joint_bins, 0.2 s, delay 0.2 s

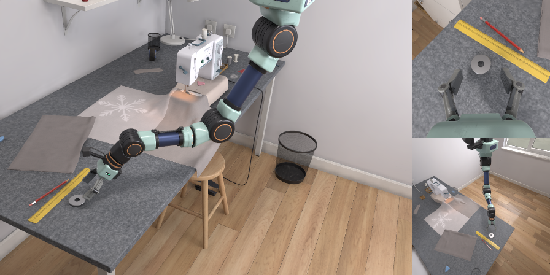R joints -48 22 71 -6 -52 9, 439 450 55, 51 43 -74, 64 -76 0, 78. Torso joints 347. Base. Camera -309 1245 969, 32 -77 -55, -90 -43 8

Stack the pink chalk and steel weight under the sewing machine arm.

128 131 117 126 142 130 206 128 128 128 128
